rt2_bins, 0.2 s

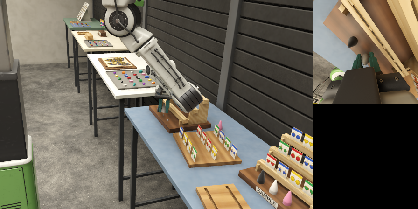R 618 253 58, 1 3 -100, 86 -50 0, 24. Base. Camera 50 -1043 671, 35 86 -38, 93 -36 5

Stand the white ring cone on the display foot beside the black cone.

0 128 126 126 132 127 129 251 128 128 128
